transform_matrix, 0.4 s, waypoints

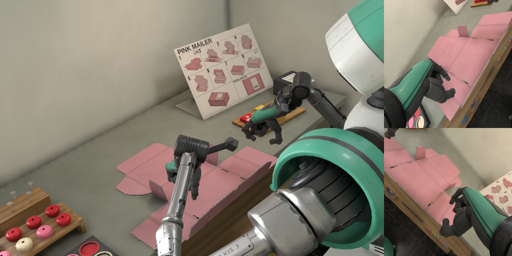R 413 -146 129, -1 1 -100, 97 26 0, 26, tips 16 18 106, 16 75 108, 6 43 74, -10 41 66, -21 39 59. L 439 141 124, 0 1 -100, -87 49 1, 13, tips 16 -27 124, 15 -65 125, 6 -43 74, -10 -40 65, -21 -39 59. Base. Camera -194 723 808, 62 -60 -50, -73 -68 -9
right matrix: -0.261 0.965 -0.007 0.413 0.965 0.261 0.012 -0.146 0.013 -0.004 -1.000 0.129; gripper: 0.026; thumb: 0.016 0.018 0.106; index: 0.016 0.075 0.108; middle: 0.006 0.043 0.074; ring: -0.010 0.041 0.066; little: -0.021 0.039 0.059
left matrix: -0.485 -0.874 -0.004 0.439 -0.874 0.485 0.008 0.141 -0.005 0.007 -1.000 0.124; gripper: 0.013; thumb: 0.016 -0.027 0.124; index: 0.015 -0.065 0.125; middle: 0.006 -0.043 0.074; ring: -0.010 -0.040 0.065; little: -0.021 -0.039 0.059
base: 0.000 0.000 0.000

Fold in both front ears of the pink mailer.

right matrix: -0.260 0.965 -0.007 0.413 0.965 0.260 0.011 -0.146 0.013 -0.004 -1.000 0.129; gripper: 0.025; middle: 0.006 0.044 0.073; little: -0.022 0.039 0.059
left matrix: -0.335 -0.942 -0.006 0.422 -0.942 0.335 0.011 0.164 -0.008 0.010 -1.000 0.125; gripper: 0.016; thumb: 0.015 -0.025 0.125; index: 0.015 -0.069 0.126; middle: 0.006 -0.043 0.075; ring: -0.010 -0.040 0.066; little: -0.021 -0.039 0.060
